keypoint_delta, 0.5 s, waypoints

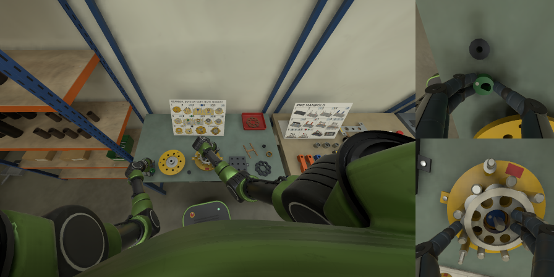R 19 952 403, -1 100 -2, -92 -1 -40, 79, tips 0 -46 145, 12 50 146, -12 50 146. L -402 991 301, 0 100 0, 18 0 98, 24, tips 0 21 144, 12 -20 146, -12 -20 146. Base. Head -11 60. Camera 1827, 0 87 50, 100 0 0

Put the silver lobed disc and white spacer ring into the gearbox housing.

R500517500487500494514500506t500540490i500464495m500465495 L500500500497500485503500514t500479492i500520492m500521492 B500500500
